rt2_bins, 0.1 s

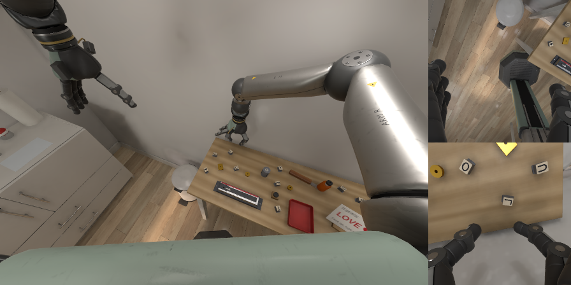R 592 -135 134, -1 -2 -100, 57 82 -2, 41, tips 0 -33 145, 23 103 129, 0 26 146, -23 103 129. L 489 300 464, 0 0 -100, 0 -100 0, 126, tips 0 76 145, 23 -74 147, 0 -74 147, -23 -74 147. Base. Camera 131 -3 725, 61 -3 -79, -4 -100 0

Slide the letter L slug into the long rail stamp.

0 129 130 117 128 127 119 179 128 128 129 128 128 127 128 133 130 128 128 127 128 128 128 128 128 128 0 128 128 128 128 128 128 128 128 128 128 128 128 128 128 128
